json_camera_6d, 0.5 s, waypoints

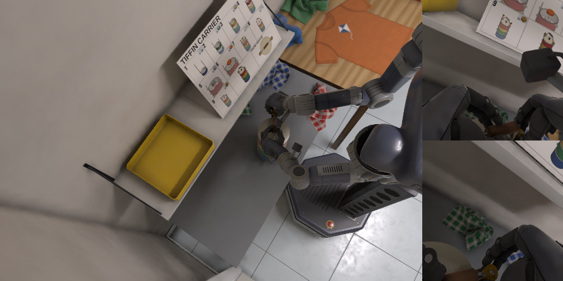R 263 -119 1324, 12 34 93, -68 -65 33, 15, tips 11 30 124, 24 58 125, 6 61 126, -10 43 56, -22 42 51. L 251 -41 1247, 27 -66 70, 96 18 -20, 10, tips 15 -34 124, 24 -59 125, 6 -60 125, -10 -43 56, -22 -42 51. Base. Camera 1484, -13 -34 -93
{"right": {"position": [0.263, -0.119, 1.324], "rotation": [-0.720, 0.678, -0.151, -0.683, -0.653, 0.328], "gripper": 0.015, "thumb": [0.011, 0.030, 0.124], "index": [0.024, 0.058, 0.125], "middle": [0.006, 0.061, 0.126], "ring": [-0.010, 0.043, 0.056], "little": [-0.022, 0.042, 0.051]}, "left": {"position": [0.251, -0.041, 1.247], "rotation": [-0.005, -0.731, -0.683, 0.963, 0.181, -0.201], "gripper": 0.010, "thumb": [0.015, -0.034, 0.124], "index": [0.024, -0.059, 0.125], "middle": [0.006, -0.060, 0.125], "ring": [-0.010, -0.043, 0.056], "little": [-0.022, -0.042, 0.051]}, "base": [0.000, 0.000, 0.000]}

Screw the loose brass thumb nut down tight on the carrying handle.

{"right": {"position": [0.263, -0.118, 1.324], "rotation": [-0.721, 0.676, -0.150, -0.681, -0.653, 0.330], "gripper": 0.030, "thumb": [0.013, 0.024, 0.124], "index": [0.025, 0.069, 0.125], "middle": [0.005, 0.069, 0.126], "ring": [-0.010, 0.041, 0.060], "little": [-0.021, 0.041, 0.054]}, "left": {"position": [0.251, -0.041, 1.247], "rotation": [-0.004, -0.731, -0.682, 0.963, 0.182, -0.200], "gripper": 0.000, "thumb": [0.016, -0.051, 0.119], "index": [0.023, -0.052, 0.123], "middle": [0.005, -0.046, 0.118], "ring": [-0.010, -0.043, 0.055], "little": [-0.021, -0.041, 0.052]}, "base": [0.000, 0.000, 0.000]}
